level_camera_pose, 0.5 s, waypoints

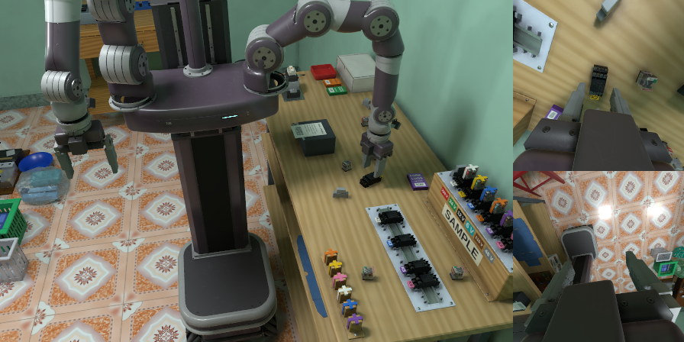R -417 661 797, 0 100 0, -99 0 -16, 94. L 346 924 1081, 0 100 0, -49 0 87, 46. Base. Camera 985, -2 65 76, 100 3 0
R396665449500600500401500484094 L586731520500600500451500587046 B500500500

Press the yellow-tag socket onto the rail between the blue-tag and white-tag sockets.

L587740520500600501451499587046
